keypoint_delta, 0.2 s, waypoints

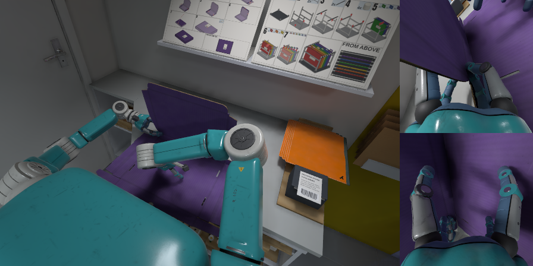R -64 619 525, 30 75 59, -87 47 -15, 126, tips 0 -73 123, 72 0 123, 0 73 123, -73 0 123. L -144 623 690, 89 28 -36, -35 -7 -93, 19, tips 0 6 122, 39 0 123, 0 -26 122, -8 0 123. Base. Camera 678, 4 67 74, 100 -6 0

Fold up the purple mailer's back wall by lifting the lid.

R513496483488510497509496499t500512500i489500500m500489500r511500500 L499500500502501504499500496t500498499i497500499m500500500r504500498 B500500500
